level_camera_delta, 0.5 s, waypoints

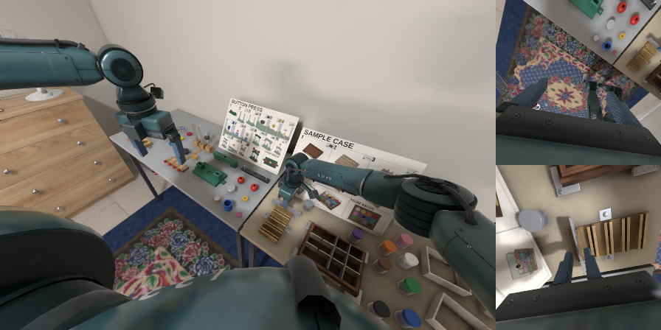R 158 567 392, 0 100 0, -58 0 -81, 22. L -230 280 341, 0 100 0, 96 0 -28, 110. Base. Head 16 43. Camera 1408, 0 68 73, 100 0 0

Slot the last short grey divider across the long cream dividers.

R501526500500500500500 L500500500
